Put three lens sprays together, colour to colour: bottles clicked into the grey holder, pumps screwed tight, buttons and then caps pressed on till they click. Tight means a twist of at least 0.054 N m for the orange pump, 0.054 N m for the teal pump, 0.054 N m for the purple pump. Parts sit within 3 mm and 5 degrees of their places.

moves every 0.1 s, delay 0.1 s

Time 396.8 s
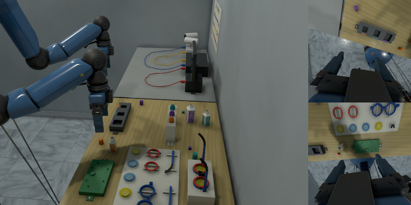C530 R454637450500600500501500400094e386601413 L441637565500600500501500400094e379603520

hold
B501502501
B505506503
B511511505
B516517507
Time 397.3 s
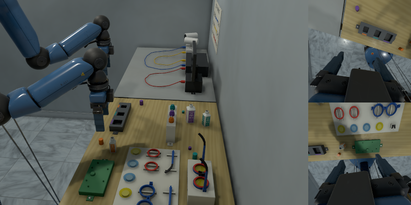C530 R454637451500600500501500400094e387601414 L441636567500600500501500400094e379603522

B520522510
B524527512
B528531514
B531534515
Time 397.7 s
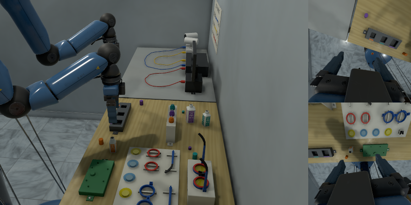C530 R466637469500600500505500400094e400601429 L448637584500600500505500400094e388603536

B532536516
B533537517
B534538518
B535538518
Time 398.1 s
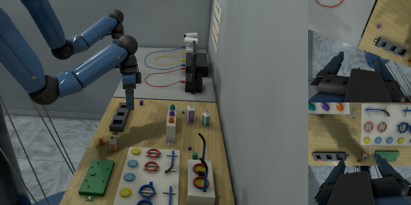C530 R479637492500600500510500401094e416601449 L455637606500600500510500401094e398603555

B534537517
B532536516
B529533515
B526529513
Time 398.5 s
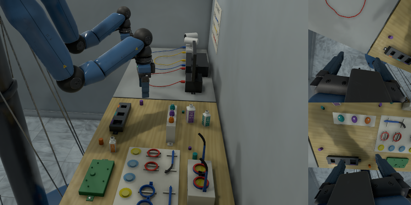C530 R490637513500600500515500401094e427601464 L461637626500600500515500401094e405603570

B523525511
B519521510
B515516508
B510511505
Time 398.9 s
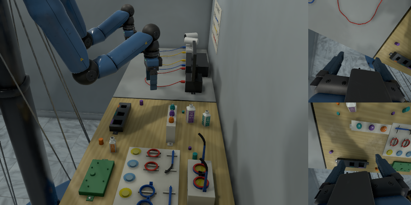C530 R498637530500600500518500402094e438601482 L465637642500600500518500402094e412603586

hold
hold
hold
hold
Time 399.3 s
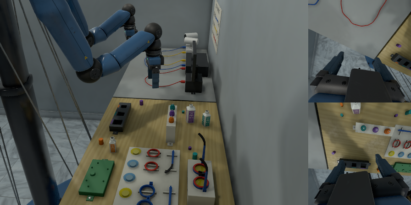C530 R499637531500600500518500402094e439601483 L465637643500600500519500402094e412603588

hold
hold
hold
hold
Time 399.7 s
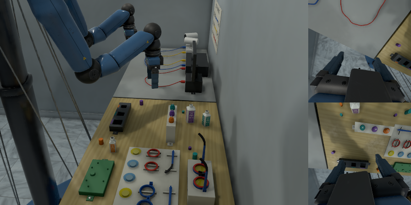C530 R499637531500600500518500402094e439601483 L465637643500600500519500402094e412603588

hold
hold
R494503492500501500460 L498494501501498497500
R488509485500501500460 L497489505501495495500
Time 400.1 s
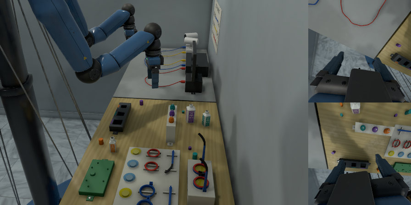C530 R498638530500600500518500402094e438601482 L465636643502600501520500402094e412603587

R481514477500502500460 L495482508502491492500
R476518470500503500500 L494477511503489489500
R472521465500503500460 L493474512504488488500
R471521463500503500470 L492473512505487488500
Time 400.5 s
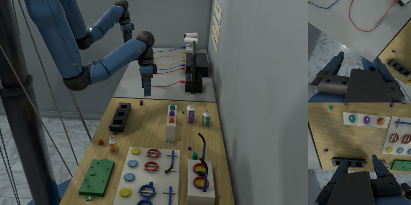C530 R488645518500600500514500401060e426605471 L463627648516598506535500406094e409603587

R471521463500503500500 L492473512506487488500
R471522463500503500500 L492473513506488488500
R471523464500503500500 L492473514506488489500
R471522464499503500500 L492473514507487489500
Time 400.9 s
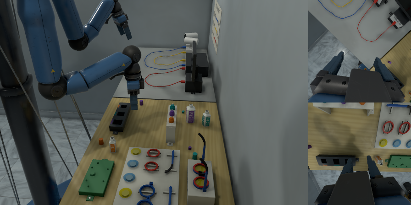C530 R475655502500600501510501400044e408606459 L459615653531593519552500415094e405604586

R471521464499503500500 L492473514508487489500
R472521464500503500500 L491473514508487490500
R474520467500503500500 L491472514508487490500
R477518471500503500500 L491472515509488490500
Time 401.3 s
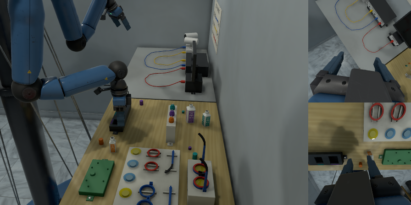C530 R464663488500600500506500400044e395603453 L456604659539585535567500425094e403605584

R482514477 L491472515510488491500
R487510483499502499500 L490472515510487492500
R492506490 L490472515511487492500
R495503495 L490473514511488493500
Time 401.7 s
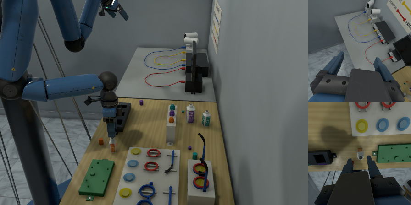C530 R456669478501600500502500400044e382599451 L451590666542570558581500442094e401605582

L491476512509489494500
R500500499 L493480510508491495500
L495485507506493497500
L496490504504496498500
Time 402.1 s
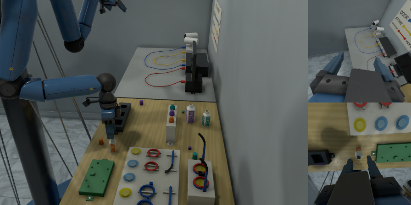C530 R456670478501600500502500400044e381599451 L447581670538561570588500453094e401605582

L498495503502498499500
L499499501501499500500
hold
hold
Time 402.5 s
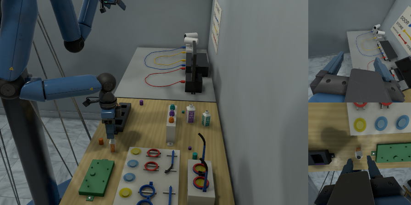C530 R456670478501600500502500400044e381599451 L447580671536558573589500455094e401605582

R501510501
R502521502
R501527502
R501527501
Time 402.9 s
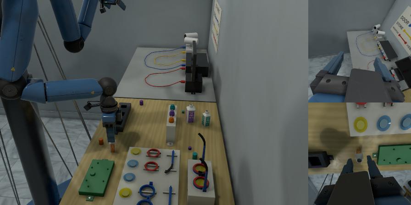C530 R456677478500600500502500400044e383600451 L447580671536558573589500455094e401605581

R500522500500499500500
R499515500
R500507500
hold
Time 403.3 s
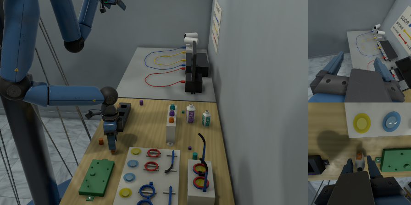C530 R456685478500600500503500400044e385601452 L447580671536558573589500455094e401605581

R500500500
R500500500500500500474
hold
hold
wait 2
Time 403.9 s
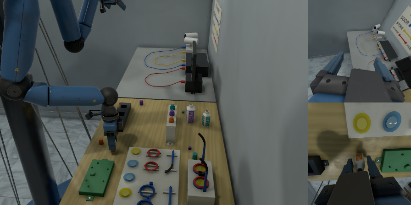C530 R456685478500600500503500400029e385601452 L447580671536558573589500455094e401605581

hold
hold
hold
R500490503
R500480507500501500500
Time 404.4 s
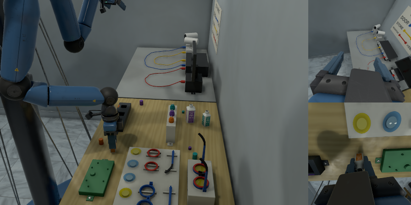C530 R456683479500600500503500400026e385601451 L447580671536558573589500455094e401605581

R500476517
R501476529501501500500
R502479541501502501500
R502484549500502501500
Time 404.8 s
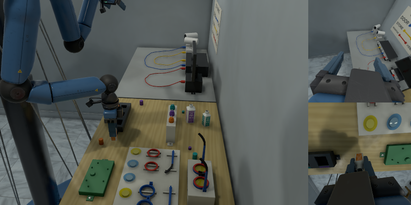C530 R457673491500600500501500400026e391602447 L447580671536558573589500455094e401605581

R502489553500502500500
R502493555501503500500
R502495556501503501500
R502495556501503501500
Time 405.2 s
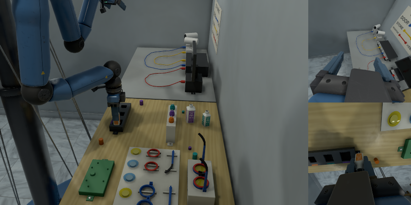C530 R458669515501600500497500400026e407605453 L447580671536558573589500455094e401605581

R502495555
R502495555500502500500
R502495555500503500500
R502496554501503500500
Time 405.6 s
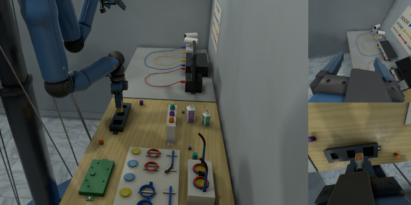C530 R459667539500600499493499400026e419606470 L447580671536558573589500455094e401605581

R502501551501502500500
R502506545500502500500
R501512533
R500515519501501500500
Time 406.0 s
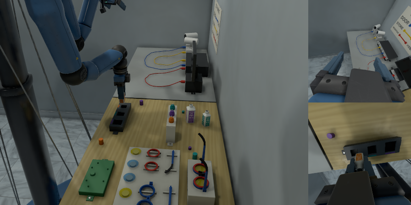C530 R459670559500600499490499401026e426602487 L447580672536558573589500455094e401605581

R500513508
R500508502 L500499499
hold
hold
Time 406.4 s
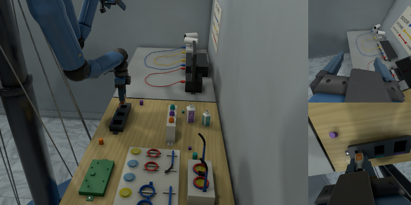C530 R459674561500600500489500401026e427602490 L447580671536558573589500455094e401605581

hold
hold
hold
hold
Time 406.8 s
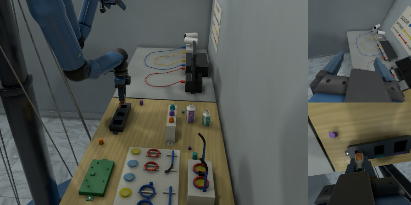C530 R459674561500600500489500401026e427602489 L447580671536558573589500455094e401605581

hold
R502507500
R503514500
R502515500
R501514500
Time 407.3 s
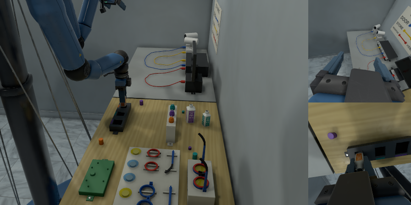C530 R460677561500600500489500401026e427601490 L447580671536558573589500455094e401605581

R500515500
R500514500
R500512500
R500513500
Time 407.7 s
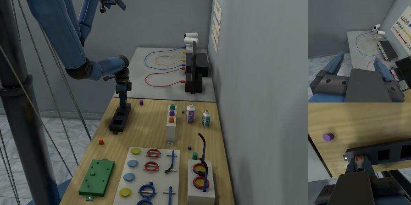C530 R460683561500600500489500401026e428600492 L447579671536558573589500455094e401605581

R500514500
hold
hold
hold
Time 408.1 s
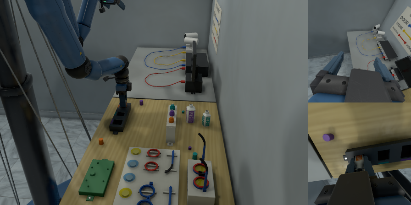C530 R460683561501600500489500401026e428600493 L446579670536558573589500455094e401605581

R500509499
R500504499
R500501500
R500499500
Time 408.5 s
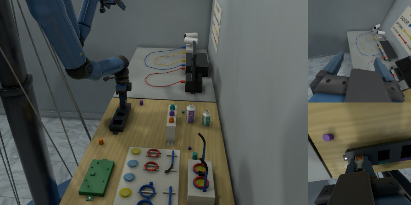C530 R460683561501600500489500401026e428601492 L446580671536558573589500455094e401605581

R500498500
hold
hold
hold
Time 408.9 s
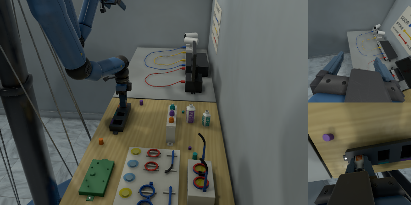C530 R460683561501600500489500401026e428601492 L447580672536558573589500455094e401605582

R500500500500500501515
R500501500
hold
R500502500
R500501500
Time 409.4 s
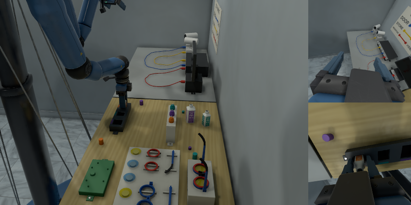C530 R460683561500600500489500401041e428601492 L447579671536558573589500455094e401605581

hold
hold
hold
R499489499500499500508
R500477500
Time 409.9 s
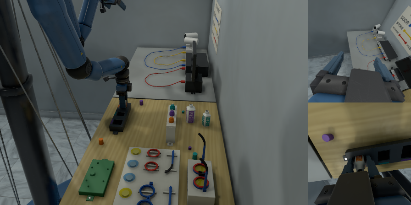C530 R460683561500600500489500401041e428601491 L447580671536558573589500455094e401605581

R501468500
R504463498
R513462495500499499500
R523465492500498499500
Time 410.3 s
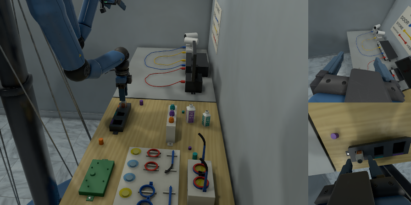C530 R461670561500600500490500401049e427602489 L447580671536558573589500455094e401605581

R533468489499497499500
R541470487499495499500
R546474485499495499500
R549477485500495499500
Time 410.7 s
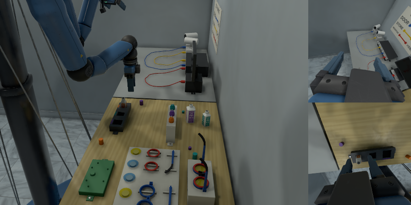C530 R477654555502600500496500400049e433600489 L447580671536558573589500455094e401605581

R549479484500495498500
R549480484500495498500
R550480484499495498500
R550480484499495498500
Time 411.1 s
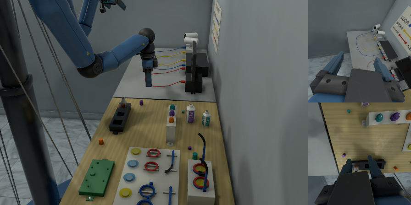C530 R499645548503600501504500400049e444597492 L447580671536558573589500455094e401605581

R549480484500494498500
R549480484500494499500
R549480484500495499500
R549480484500495498500
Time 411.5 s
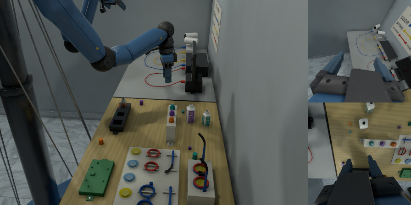C530 R521636541505600501512500401049e457590494 L447580671536558573589500455094e401605581

R549480483500495498500
R549480484500495498500
R549480484500495498500
R548480484500495498500
